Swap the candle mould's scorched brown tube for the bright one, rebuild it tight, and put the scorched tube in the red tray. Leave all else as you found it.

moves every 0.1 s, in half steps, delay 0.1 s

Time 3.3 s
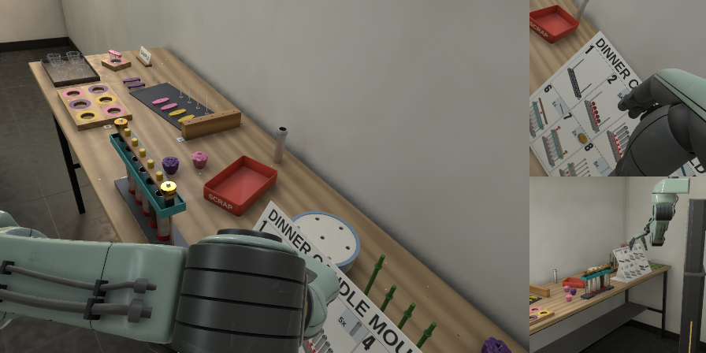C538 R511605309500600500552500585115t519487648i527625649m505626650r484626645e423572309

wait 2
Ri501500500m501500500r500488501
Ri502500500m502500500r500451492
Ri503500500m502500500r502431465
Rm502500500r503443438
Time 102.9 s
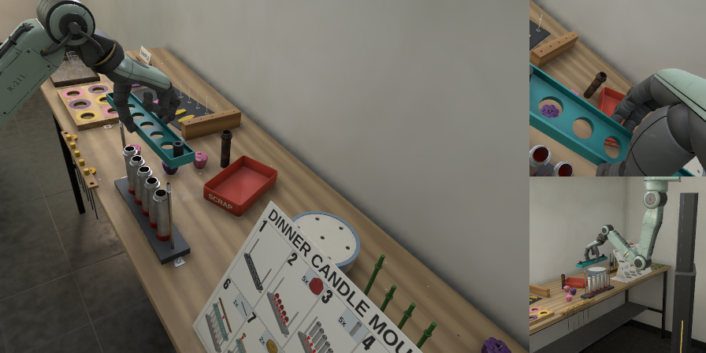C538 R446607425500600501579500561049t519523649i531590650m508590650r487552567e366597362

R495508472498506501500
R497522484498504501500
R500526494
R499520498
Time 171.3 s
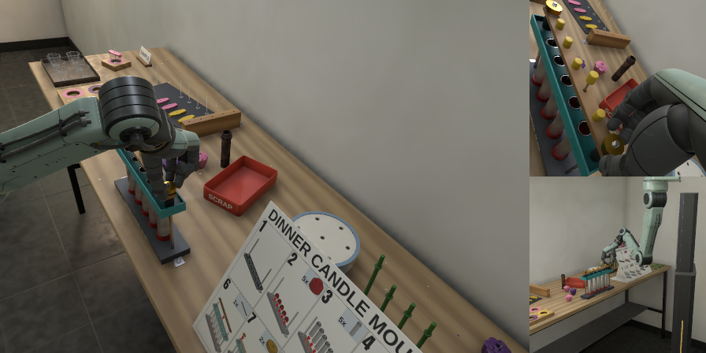C538 R464620390500600500527500596029t519532649i531584650m508575650r487548579e381594353

Rt502520495i499490498m499493496r500500497
Rt503529491i498486496m499489494r500500496
Rt503528491i499485496m499488495
R498500501498520501500t502527491i499484495r500500497
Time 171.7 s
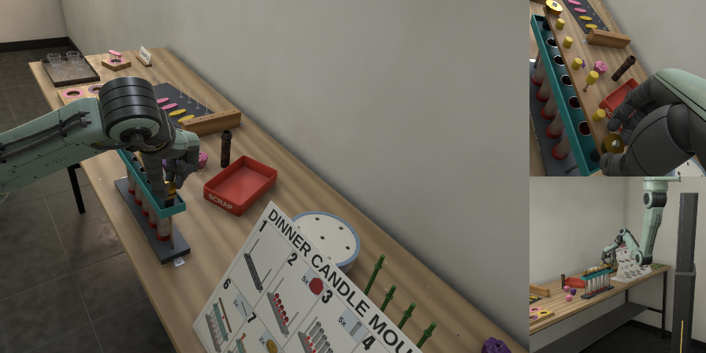C538 R464620390500600500527500596024t520535648i530583650m508573649r487548576e381594353

R499500503498554501500m500488495r500500497
R497498503500574500500i499486496r500500497
R497498503499576498500i499491498r500501497
R499498504499572498500m499487494r500501497
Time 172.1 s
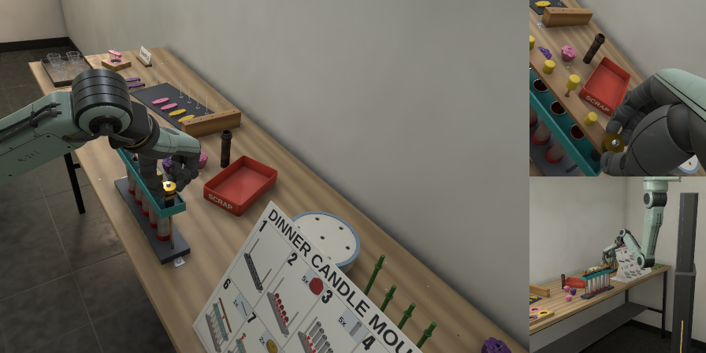C538 R464620390499600500564500577019t519536648i531576649m508573650r487548572e373596353

R499498504500570500500
R499498504500570500500r500501497
R499498503499570498500
R501498502499568498500
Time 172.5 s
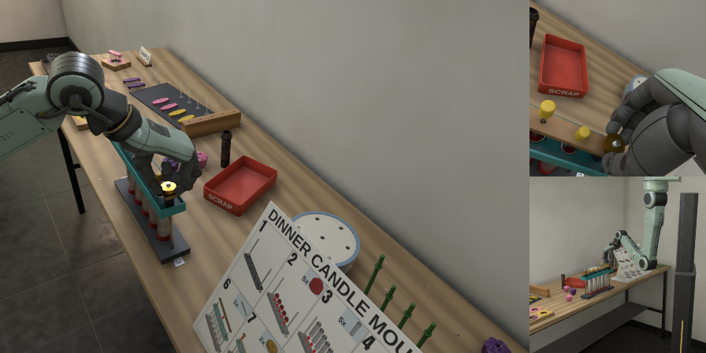C538 R464620390499600500594501534020t517536648i530576649m508575650r487550569e363598354

R503498501499548498500i499495498m499483492r500502499
hold
R502498499t509525491m499481491
hold
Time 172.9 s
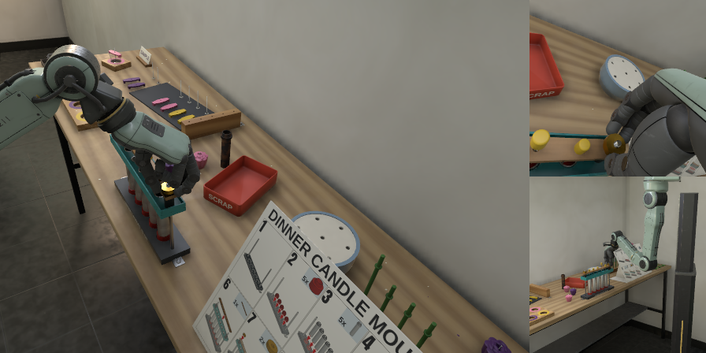C538 R464620390501600500600499507021t514536648i530575648m508577651r487552567e361598355

R502498499498502501500
R502498499498522501500
R502498499501550502500t508523493m499482492
R502498499501544502500t503511498i500498500m499492497
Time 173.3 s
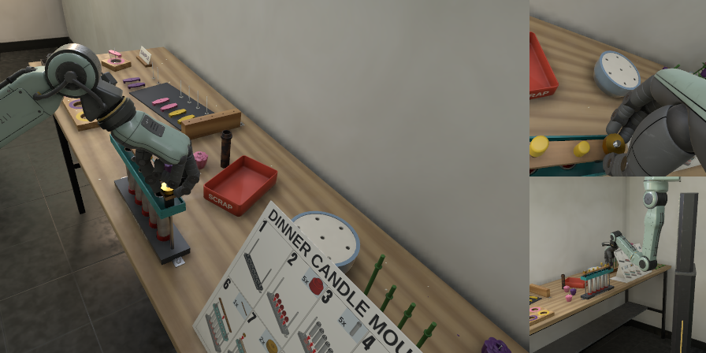C538 R464620390500600500600500495020t517536648i530576648m508575650r487552567e361598355

R503498501500516500500t498500500i500499500m500503501
R501498504500500500500t497500500i500500499m500504501
Rt498500500i500501500m501504501
R500500500t499500499i500501500
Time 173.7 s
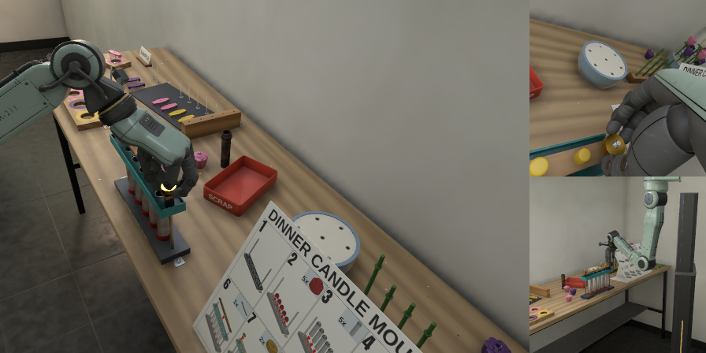C538 R464620390500600500598500483024t516534648i530577648m508577651r487552567e363598357

Rt500499499i500502500m500503500
Rt500498499i500502500m500503500
Rt500498500i500501500m500503500
R500500500500480500500r500499501
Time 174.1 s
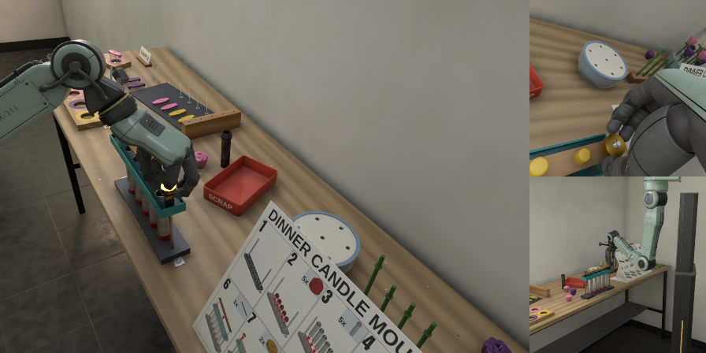C538 R464620390500600500599500483029t516532648i530579648m508581651r487552567e363598357

R500500500500452500500t502499501i500501501m500502500r500498506
R499500498500436500500i500502501m500501499r500497508
R499500498500432500500t503500501m500500499r500498508
R500500500500434500500t502500500r500499506
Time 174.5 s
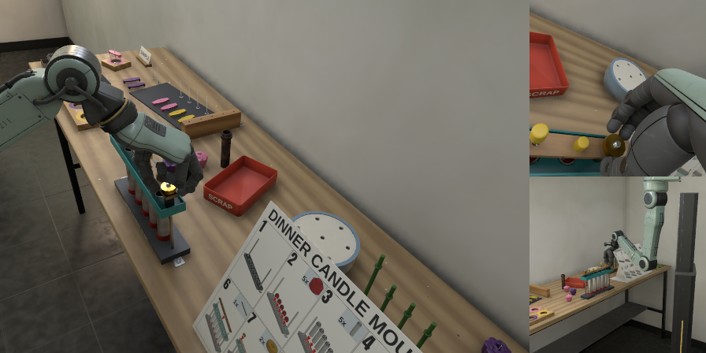C538 R464620390500600500598500520032t518531648i530580649m508583650r487549574e361598355

R500500500500434500500i500501501
R500500500500432500500r500500502
R502500499503430501500
R502498499503444501500r500500501
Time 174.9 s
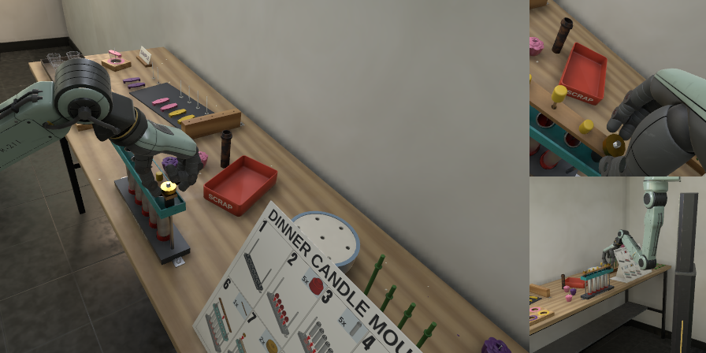C538 R464620390500600499575500566032t519531648i530581650m508582650r487548579e366598353

R502498499500474500500
R498500501500494500500
hold
Rt500503501i500495500m500496500
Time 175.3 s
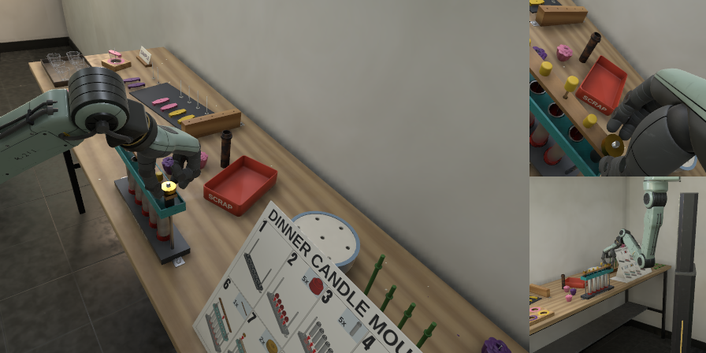C538 R464620390500600500561500579032t519531648i530581650m508582650r487548580e371597353

Rt500504501i500493500m500495500
Rt500505500i500493500m500495500
Rt500506500i500493500m500495500
Rt500501499i500498499m500495500
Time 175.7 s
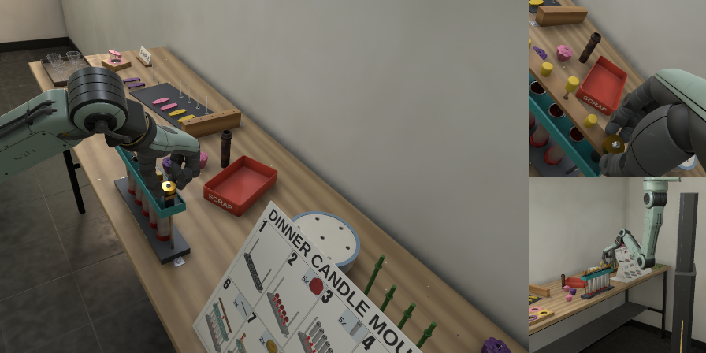C538 R464620390500600500561500579023t519534649i531575651m508577650r487548580e371597353

Rt500503499i500496499m500499500
Rt501514496i499492497m500495497r500500498
Rt502522494i498488497m499492496r500500496
R499500498500516500500t502522493i498489496m499491496
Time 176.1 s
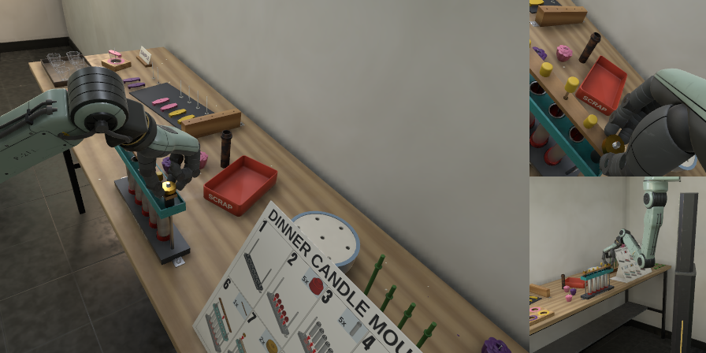C538 R464620390500600500561500579021t519535649i531574650m508575650r487548579e371597353

R500500500500546500500t502523493i498488496r500500496
R500500500498564501500t502520494r500500497
R502500499500568500500t504522493r500500497
R502500499500568500500t506522493i497488496r500501497
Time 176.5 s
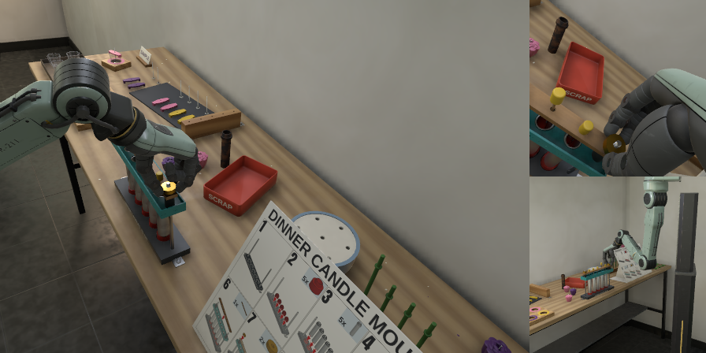C538 R464620390500600500585500552019t516536648i532573650m508575649r487549574e366598354

R502500499499568498500r500501497
R502500499499556498500t507523493m500490496r500501497
R502498499500530500500t507526491i497486495m500489495r500501497
Rt507528490i497485494m500488495
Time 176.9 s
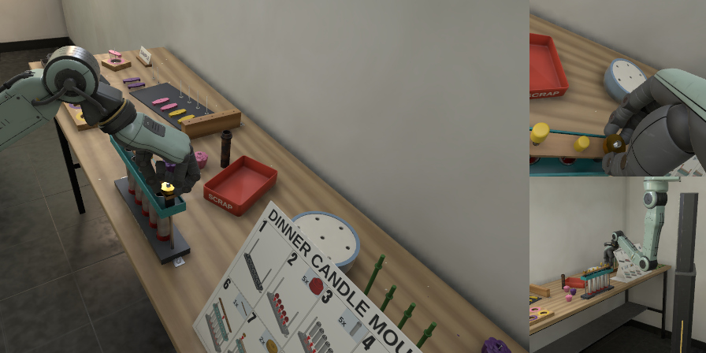C538 R464620390500600500599500511019t517536648i531573650m508575649r487550570e361598354

Rr500501498
Rt508529490i497485495r500501499
R501498497498512501500
R501500497498538501500
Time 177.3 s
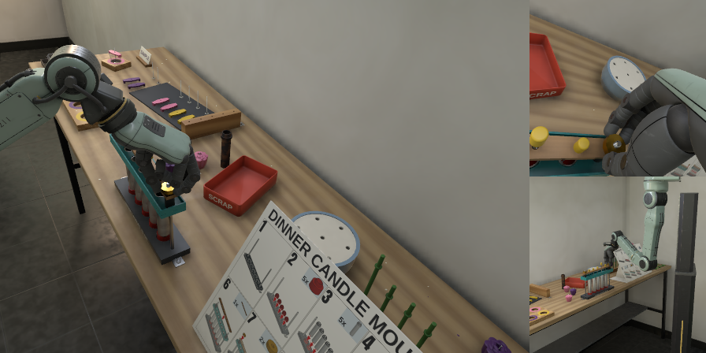C538 R464620390500600500600500508018t517536648i532572650m508575649r487551568e361598355

R502500499500548500500t505518495i498491497m499493497
Rt500503499i499498499m500499499
R501500497500504500500t501500500i500501500m500501500
Rt501500500
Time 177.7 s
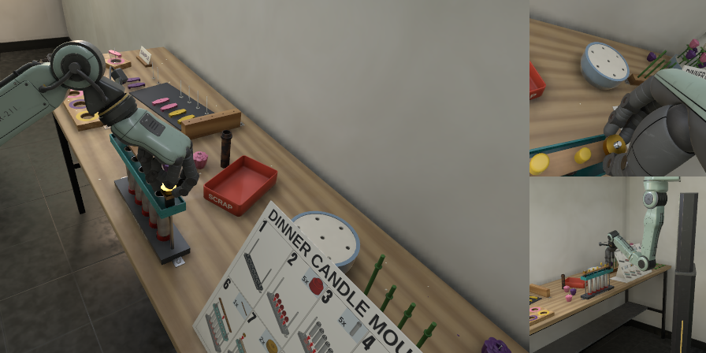C538 R464620390500600500599500485021t515535648i532573650m508576649r487551567e363598356

R499500498t502500500i500501500m500501500
Rt501500500i500501500
Rt501497500i499504500m500504500
Rt502495499i499508499m500505500r500498505
Ri499507499r500499506
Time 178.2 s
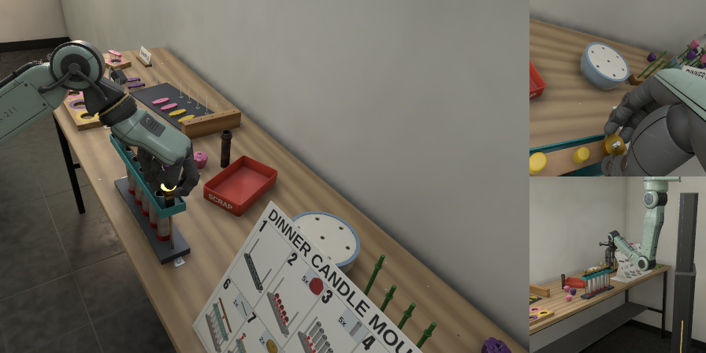C538 R464620390500600500599500485025t517533649i532576651m508578649r487551567e363598356

Rt502499500i499503500r500499506
R500490500t501499500i500502500m500503500r500499507
R498470501t501496500i500505500m500506500
R496454508500496500500t500495500i500506500m500506500r500499504
